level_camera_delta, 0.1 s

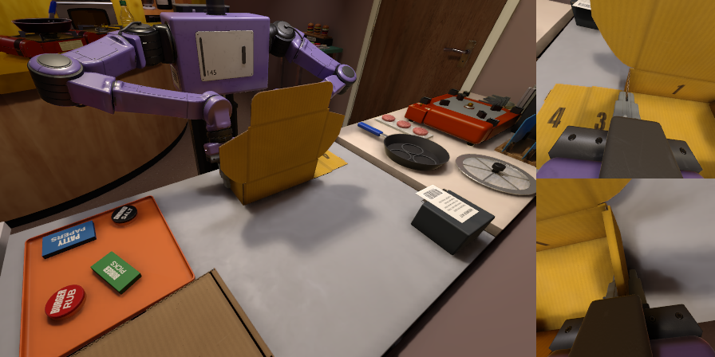R -91 445 547, 21 91 -35, -86 0 -51, 15. L 132 403 656, 43 51 -75, -87 0 -50, 2. Base. Camera 467, 2 62 79, 100 -4 0

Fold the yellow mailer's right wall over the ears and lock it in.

R500500500498500499490 L501491499501499500512 B500500500
